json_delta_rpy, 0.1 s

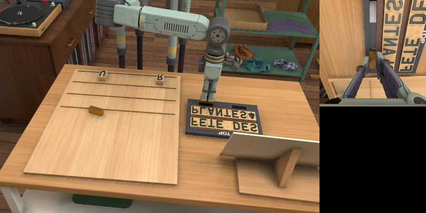R 559 408 63, 0 0 -100, 98 22 0, 16. Base. Camera 1446 511 728, -73 -23 -64, -33 94 3

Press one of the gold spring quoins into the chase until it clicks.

{"arm": {"position": {"x": -0.4, "y": 0.0, "z": 0.0}, "grip": 0.06}}
